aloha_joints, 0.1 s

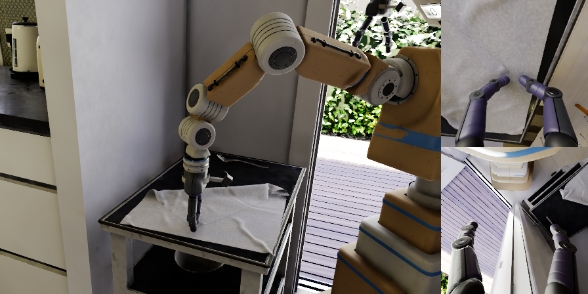R joints 155 -18 -129 53 67 103 -151, 281 45 1110, 0 0 -100, 0 100 0, 126, tips 0 -74 146, 0 74 147. L joints 16 111 -66 89 -36 22 53, 143 683 698, 0 -1 -100, -85 53 -1, 16, tips 0 16 146, 0 -16 146. Torso joints 346. Camera -581 973 1182, 85 -41 -34, -42 -91 5
[0.284, 1.941, -1.153, 1.553, -0.635, 0.381, 0.928, 0.12, 0.000, 0.016, 0.146, 0.000, -0.016, 0.146, 2.714, -0.318, -2.252, 0.918, 1.171, 1.797, -2.640, 1.00, 0.000, -0.074, 0.146, 0.000, 0.074, 0.147, 0.346]

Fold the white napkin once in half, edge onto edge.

[0.284, 1.935, -1.156, 1.552, -0.631, 0.376, 0.929, 0.13, 0.000, 0.016, 0.146, 0.000, -0.017, 0.146, 2.713, -0.319, -2.251, 0.917, 1.170, 1.798, -2.640, 1.00, 0.000, -0.074, 0.146, 0.000, 0.074, 0.147, 0.346]
